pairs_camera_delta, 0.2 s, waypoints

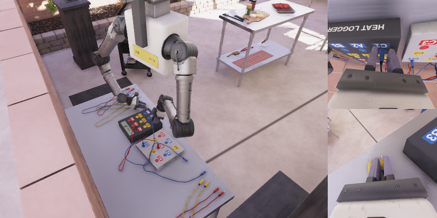R -155 -26 1698, 90 29 32, 4 68 -73, 11. L -61 75 1514, -42 74 53, 27 66 -70, 26. Base. Camera 1163, -2 -73 -68

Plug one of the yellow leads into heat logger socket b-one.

R: position x=+0 y=-4 z=-6 rotation rx=+0.1 ry=-0.1 rz=+0.2 grip=-11 | L: position x=+6 y=-7 z=-6 rotation rx=-0.1 ry=-0.3 rz=+0.1 | base forward=+0 left=+0 turn_left=+0.0
